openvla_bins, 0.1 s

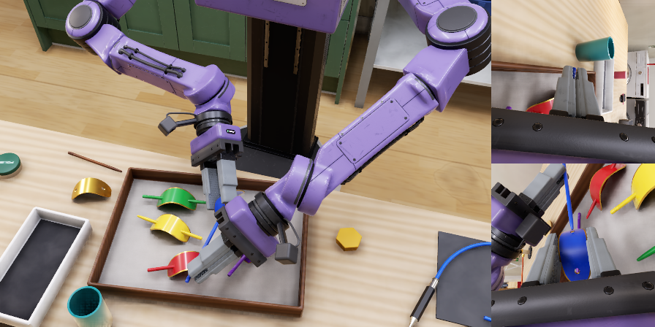R -41 62 846, 12 95 -30, -60 31 74, 34. L -72 164 758, -77 63 8, -60 -68 -42, 5. Camera 768, 0 -64 -77

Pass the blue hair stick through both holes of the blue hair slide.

128 128 128 128 128 128 1 130 124 132 128 128 128 0
